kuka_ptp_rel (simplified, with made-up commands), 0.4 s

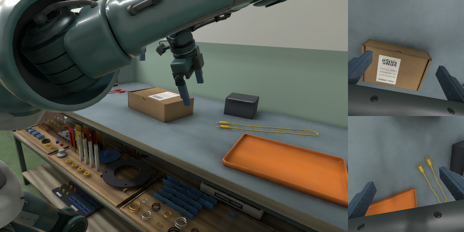R joints 126 47 -118 124 -96 72 -28, 447 -187 150, 42 -5 -91, 88 24 40, 110. L joints 116 27 -93 96 114 -95 64, 426 76 232, 1 0 -100, 10 99 0, 110. Torso joints 320. Base. Camera -111 -560 307, 73 59 -34, 64 -77 4

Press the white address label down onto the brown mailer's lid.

END
